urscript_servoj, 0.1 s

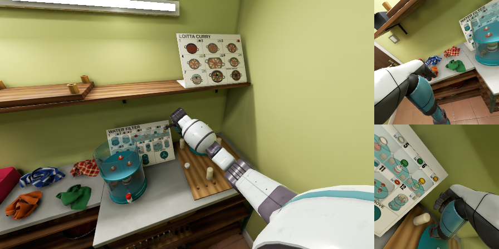R joints 50 31 -20 78 10 -77 18, 846 -465 180, -1 -29 -96, 97 -24 6, 50, tips 21 23 153, 34 93 154, 9 93 154. L joints 22 64 -8 129 49 -81 38, 550 372 286, 0 0 -100, -100 0 0, 119, tips 21 13 152, 30 -130 154, 6 -130 154. Torso joints 558. Base. Head -33 31. Camera 118 -49 762, 72 -47 -52, -55 -84 0
servoj([0.8687, 0.5471, -0.3519, 1.3547, 0.1679, -1.3360, 0.3092]) # right
rq_move(148) # right
set_thumb([0.021, 0.023, 0.153]) # right
set_index([0.034, 0.093, 0.154]) # right
set_middle([0.009, 0.093, 0.154]) # right
servoj([0.3787, 1.1140, -0.1380, 2.2499, 0.8631, -1.4140, 0.6677]) # left
rq_move(0) # left
set_thumb([0.021, 0.013, 0.152]) # left
set_index([0.030, -0.130, 0.154]) # left
set_middle([0.006, -0.130, 0.154]) # left
set_torso([0.558])
set_base([0.000, 0.000, 0.0000])
set_head([-0.5780, 0.5419])

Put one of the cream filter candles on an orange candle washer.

servoj([0.8707, 0.5294, -0.3621, 1.2551, 0.1236, -1.2479, 0.3274]) # right
set_thumb([0.021, 0.022, 0.153]) # right
set_index([0.034, 0.092, 0.154]) # right
servoj([0.3763, 1.1152, -0.1355, 2.2505, 0.8646, -1.4128, 0.6680]) # left
